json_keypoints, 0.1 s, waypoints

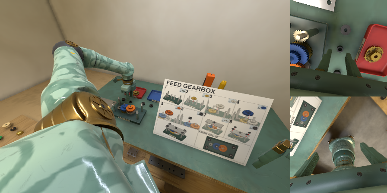R 411 -26 249, 0 0 -100, 0 -100 0, 110. L 308 637 50, 0 0 -100, 77 64 -1, 36. Base. Head 62 39. Camera 132 76 524, 37 69 -63, 88 -47 0
{"right": {"points": [410.9, -26.1, 369.1, 410.8, 39.0, 249.1, 410.8, -91.0, 249.1]}, "left": {"points": [308.2, 637.0, 169.8, 329.3, 654.5, 49.7, 286.3, 618.6, 50.0]}, "base": [0.0, 0.0, 0.000], "head": [1.082, 0.677]}

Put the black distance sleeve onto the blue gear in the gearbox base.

{"right": {"points": [411.0, -26.5, 369.1, 410.9, 38.5, 249.1, 410.9, -91.5, 249.1]}, "left": {"points": [310.0, 639.4, 166.0, 330.5, 657.1, 46.2, 289.7, 623.3, 45.9]}, "base": [0.5, -0.2, 0.000], "head": [1.076, 0.678]}
